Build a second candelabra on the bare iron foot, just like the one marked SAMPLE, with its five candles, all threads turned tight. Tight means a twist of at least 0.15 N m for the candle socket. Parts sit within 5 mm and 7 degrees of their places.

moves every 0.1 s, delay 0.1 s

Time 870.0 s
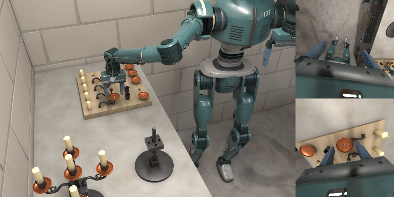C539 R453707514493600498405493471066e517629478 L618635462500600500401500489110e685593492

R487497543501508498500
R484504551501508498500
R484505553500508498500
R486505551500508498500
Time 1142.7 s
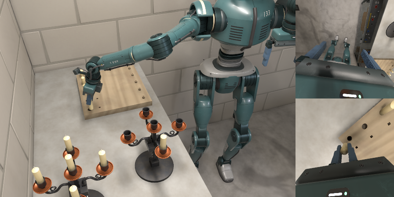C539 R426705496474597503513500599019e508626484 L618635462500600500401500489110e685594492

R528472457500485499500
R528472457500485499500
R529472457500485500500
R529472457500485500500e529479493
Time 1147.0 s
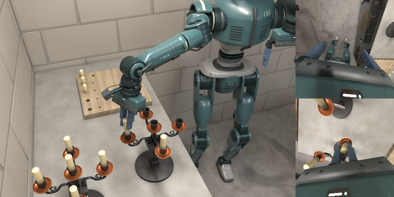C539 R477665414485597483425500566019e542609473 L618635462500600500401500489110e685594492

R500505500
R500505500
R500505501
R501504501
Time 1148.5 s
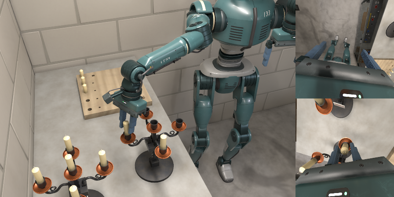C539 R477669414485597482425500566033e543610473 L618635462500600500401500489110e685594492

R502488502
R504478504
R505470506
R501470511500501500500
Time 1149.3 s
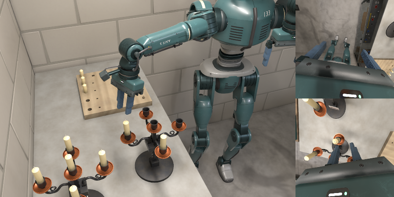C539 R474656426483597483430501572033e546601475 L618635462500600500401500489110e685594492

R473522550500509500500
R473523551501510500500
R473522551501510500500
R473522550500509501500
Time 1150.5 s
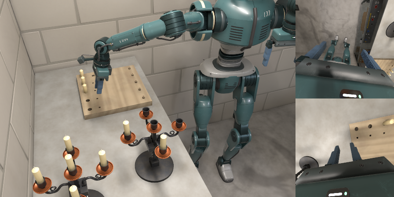C539 R438685494477597492468500595033e520603482 L618635462500600500401500489110e685594492

R473522550500509501500
R473522550500509501500
R473522551500509501500
R474521549500510501500
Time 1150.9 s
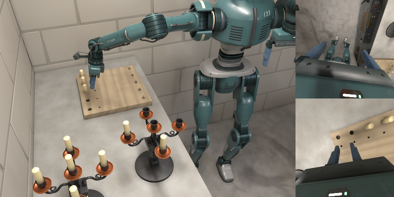C539 R425695516476597495481500598033e503609491 L618635462500600500401500489110e685594492

R475520547500509500500
R479517539500507500500
R485512530500506501500
R491507518
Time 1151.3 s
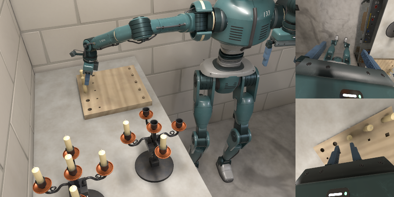C539 R415704535475597498494500600033e490617504 L618635462500600500401500489110e685594492

hold
hold
hold
R500500500
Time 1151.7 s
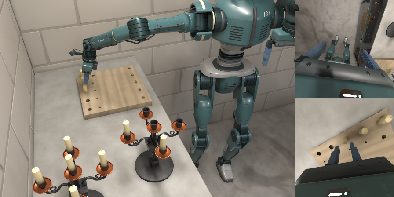C539 R414705538474597498495500600033e487619507 L618635462500600500401500489110e685594492

hold
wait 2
R497509500501501500500
R494518500
R493522501501501501500
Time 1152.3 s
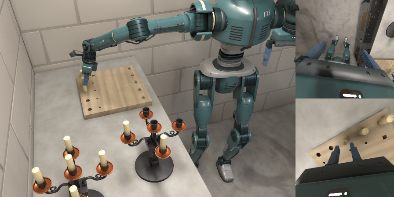C539 R413707538474597499496499600033e487620507 L618635462500600500401500489110e685594492

R494522500
R495520500500500500500
R495517500
R497510500
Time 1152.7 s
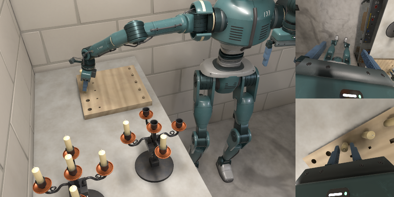C539 R410717539474597500496499600033e484625512 L618635462500600500401500489110e685594492

R499503500
R500500500
hold
R500500500500500500467
hold
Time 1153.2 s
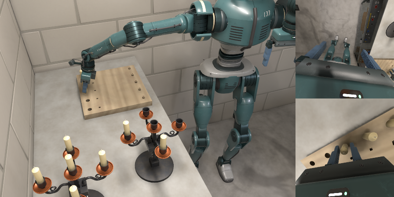C539 R410719539474597500496499600033e483626514 L618635462500600500401500489110e685594492

hold
hold
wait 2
R500499500
R500495500
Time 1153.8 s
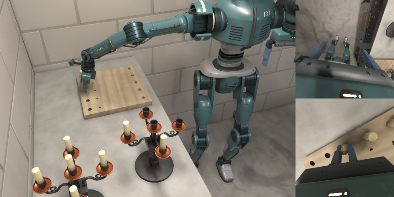C539 R410719539474597500496499600019e483626513 L618635462500600500401500489110e685594492

R500489500
R500482500
R502477498500499500500
R510479488500496500500
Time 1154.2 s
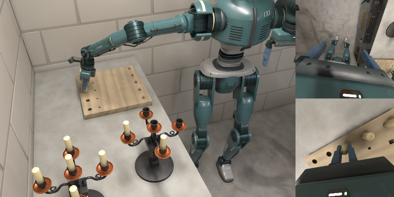C539 R410714539474597500496499600019e484624512 L618635462500600500401500489110e685594492

R519483475500492500500
R527481465500489500500
R532478460500487500500
R533477457500486499500
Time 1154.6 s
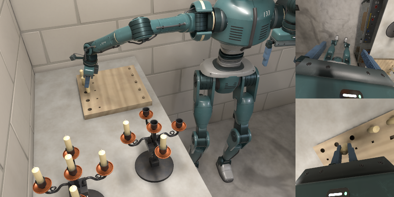C539 R417705529473596497485499599019e491616502 L618635462500600500401500489110e685594492

R533478457500486499500
R534477457501486499500
R534477457501486499500
R534477457500485499500
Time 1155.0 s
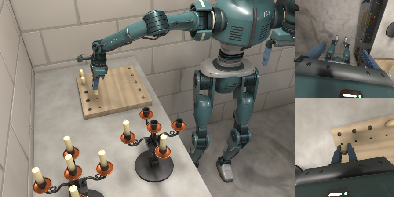C539 R432694510475596492465499594019e507605490 L618635462500600500401500489110e685594492

R533478458500486499500
R534477457500486500500
R534477457500486500500
R533477457500486499500
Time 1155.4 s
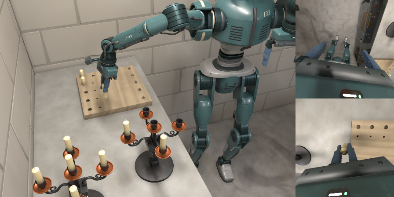C539 R447684491477596487445499584019e525597483 L618635462500600500401500489110e685594492

R533477457500486499500
R533478458500486499500
R533478458500486500500
R533477458500486500500
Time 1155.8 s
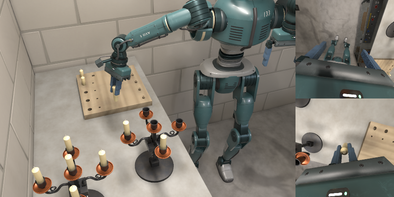C539 R462674472481597483428499570019e542592480 L618635462500600500401500489110e685594492

R534477458500486499500e528491504
R534477457500486499500
R533476457499486500500
R533477458499486500500
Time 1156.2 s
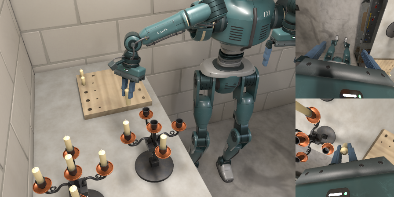C539 R477663453486597479415499553019e555589481 L618635462500600500401500489110e685594492

R533478459500486499500
R532479460500487499500
R529483464500488500500
R520496475500489500500
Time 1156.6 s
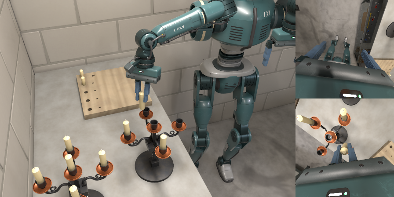C539 R492653435491597477406499534019e562588482 L618635462500600500401500489110e685594492

R510509488500492500500
R503509495499495499500
hold
R500500500
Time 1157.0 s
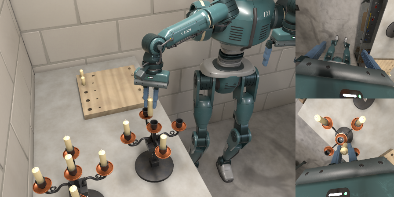C539 R498654427494597476402499522019e563590481 L618635462500600500401500489110e685594492

hold
hold
hold
hold
R503502494
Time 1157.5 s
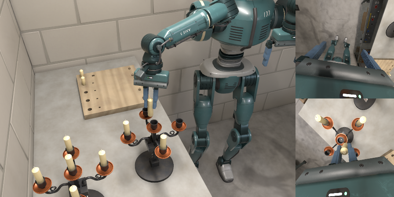C539 R498654427494597475402499521019e563590481 L618635462500600500401500489110e685594492

R506504488
R507505486
R506504488
R504502493
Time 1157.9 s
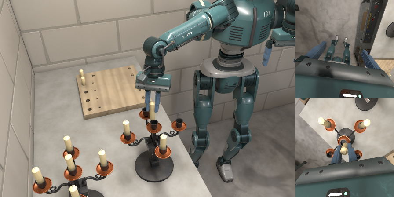C539 R500656423494597476402499521019e563592480 L618635462500600500401500489110e685594492

hold
R500500500
hold
hold
R499502500499500501500
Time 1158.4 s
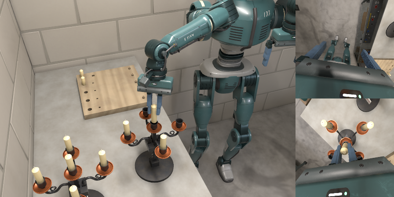C539 R501656421494597475402499521019e563593480 L618635462500600500401500489110e685594492

R499505500
R500506501
R501505500
R501505500
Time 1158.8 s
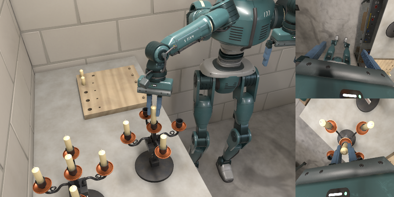C539 R501658421493596475402499521019e564593479 L618635462500600500401500489110e685594492

R500505500
R500505500
R500505500
R500505500
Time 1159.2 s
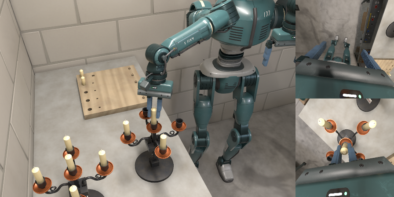C539 R501660421493596474402499521019e564594479 L618635462500600500401500489110e685594492

R500505500
R500505500
R500505500
hold
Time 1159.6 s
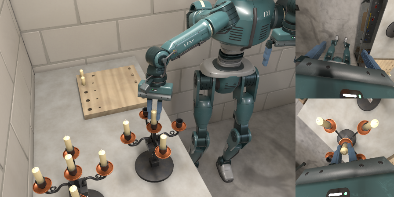C539 R501663421493596474402499521019e564595479 L618635462500600500401500489110e685594492

R500500500
hold
hold
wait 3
R500500500500500500514
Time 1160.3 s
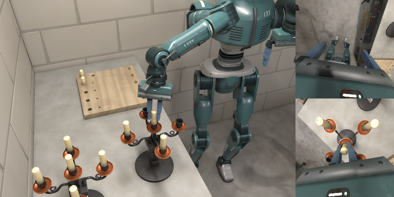C539 R501663421493596474402499521019e564595478 L618635462500600500401500489110e685594492

hold
hold
hold
hold
R500494502
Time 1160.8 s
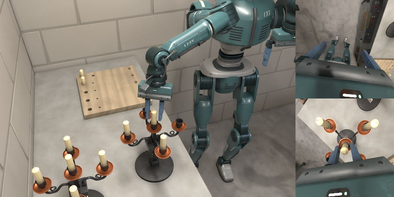C539 R501663421493596475402499521033e564595478 L618635462500600500401500489110e685594492

R500485504
R502475507
R502469509
R496473514500503500500
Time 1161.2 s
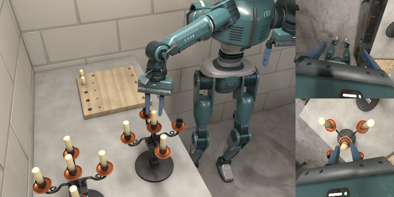C539 R501656423493596474402499521033e565592480 L618635462500600500401500489110e685594492

R488482521499508500500
R479498531499511500500
R472512541499513500500
R469519546498514501500
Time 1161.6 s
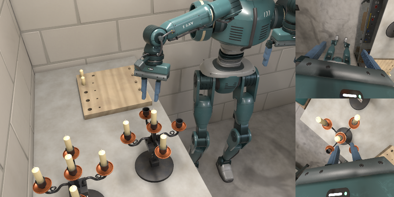C539 R496649433490596474405499531033e566587483 L618635462500600500401500489110e685594492

R468520548498515501500
R469520548499515501500
R469519547499515501500e481495501
R468519547499515501500
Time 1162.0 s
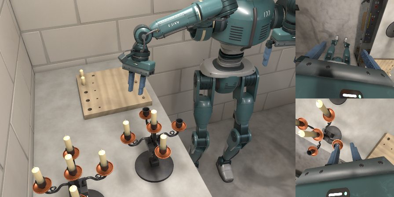C539 R482658454484595474414500552033e562586484 L618635462500600500401500489110e685594492

R468520548499514501500
R468520549499514502500
R469519548499515502500
R469519548499515502500
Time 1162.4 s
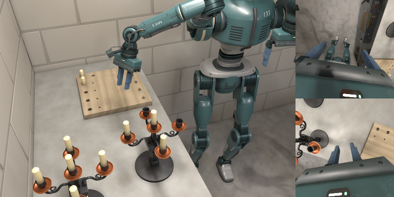C539 R468666475477594476428500569033e549584484 L618635462500600500401500489110e685594492

R469519547499514502500
R469519548499515502500
R469519548499515502500
R469519548499514502500e457508513
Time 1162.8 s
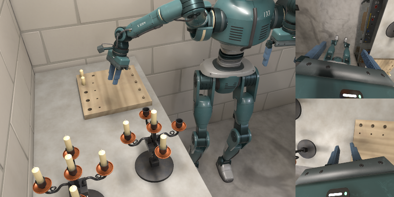C539 R454675496469593481446500584033e532586486 L618635462500600500401500489110e685594492

R468519548499514502500e457510515
R469519548499515502500e459514515
R469519549500515503500e460517517
R468519549500515503500e461519520
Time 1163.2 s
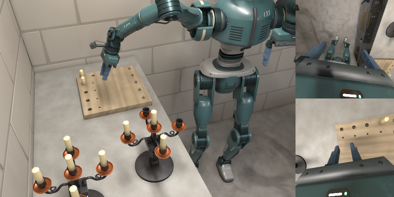C539 R440684518463592486466500594033e513591492 L618635462500600500401500489110e685594492

R468519549500515502500e463521522
R469519549500515502500
R469519549500515503500
R469519549500515503500
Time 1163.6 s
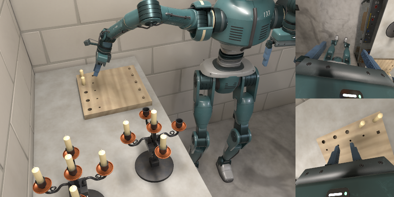C539 R426692540459591495488500599033e496601502 L618635462500600500401500489110e685594492

R469519549500514503500
R471518546500514502500
R472517544500513502500
R478513535500510502500
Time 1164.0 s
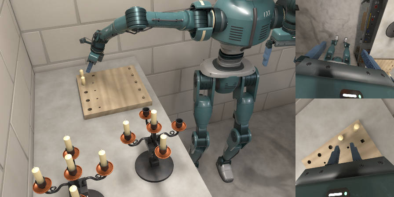C539 R413701561456590505510500599033e484613515 L618635462500600500401500489110e685594492

R485509524500507502500
R491504512501504502500
R497501503501502501500
hold
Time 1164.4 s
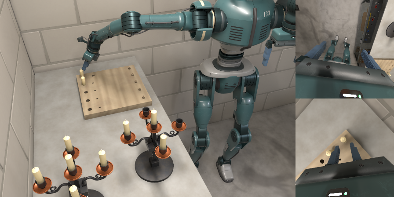C539 R406705573454588510522500598033e479619524 L618635462500600500401500489110e685594492

hold
hold
hold
hold
R494508500
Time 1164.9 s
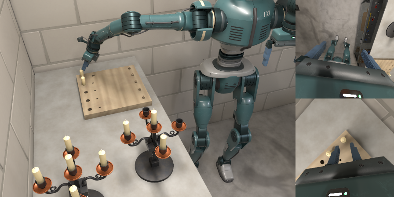C539 R406705573454588511522500597033e479619524 L618635462500600500401500489110e685594492

R489516500500499499500
R487520502
R488521502
R490519502
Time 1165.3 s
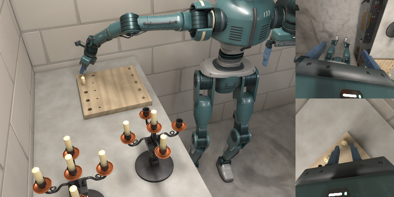C539 R401712573455589511521499598033e477623529 L618635462500600500401500489110e685594492

R492516502
R495509501
R498503500
hold
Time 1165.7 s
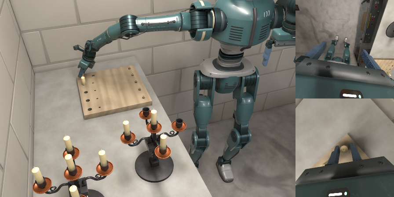C539 R398718574455589511521499598033e476628535 L618635462500600500401500489110e685594492

hold
R500500500500500501467
hold
hold
hold
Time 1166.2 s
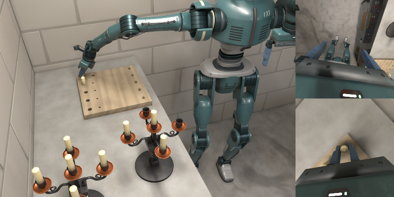C539 R398718574454588510521499598021e476628535 L618635462500600500401500489110e685594492

hold
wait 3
R500499500
R500495500
R500489500
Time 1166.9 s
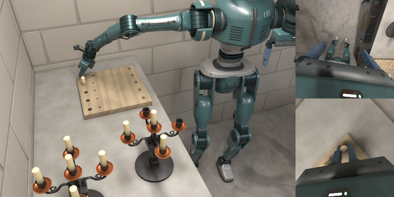C539 R398718574454588510521500598019e476628535 L618635462500600500401500489110e685594492

R500482500500500499500
R501476500
R504469496500495500500
R508465489500489500500
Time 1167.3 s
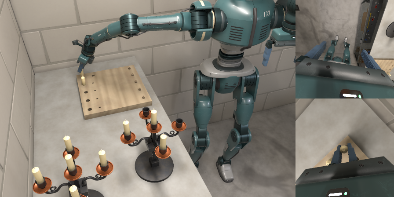C539 R398709574455589510521499598019e477625531 L618635462500600500401500489110e685594492

R519468474500482500500
R529474461500476500500
R535479454500473499500
R538483451500472499500
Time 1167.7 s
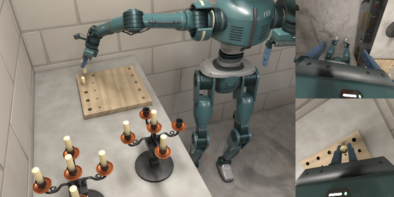C539 R408695561453588496490499600019e482615519 L618635462500600500401500489110e685594492

R538485451500473499500
R538486451500473499500
R539486451500472499500
R539485451500472499500
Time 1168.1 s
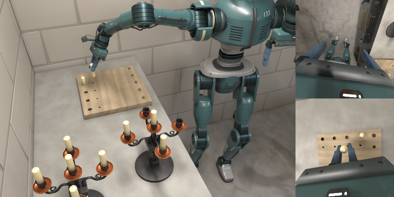C539 R425688539459588478451498587019e492604506 L618635462500600500401500489110e685594492

R540485450500472499500
R540486452500472499500
R541486452500472499500e531480484
R541485452500472499500e533481486
